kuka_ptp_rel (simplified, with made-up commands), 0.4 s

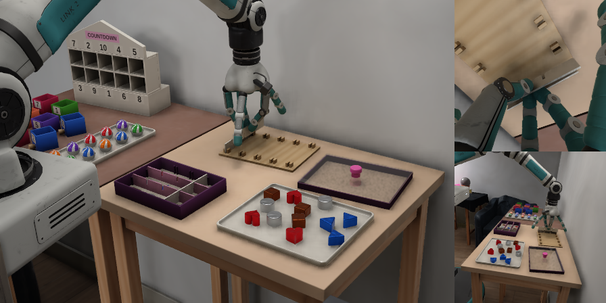R joints 7 54 69 0 56 -92, 727 -76 58, 0 0 -100, 8 100 0, 2, tips 0 -8 147, 102 -33 138, 7 7 147, -6 7 149, -102 -33 138. Torso joints 661. Camera -480 -670 613, 80 43 -42, 46 -89 -4

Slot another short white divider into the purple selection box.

PTP_REL {A1 -0.61, A2 -13.31, A3 21.32, A4 -0.16, A5 -7.82, A6 2.79}
GRIP(0.0)
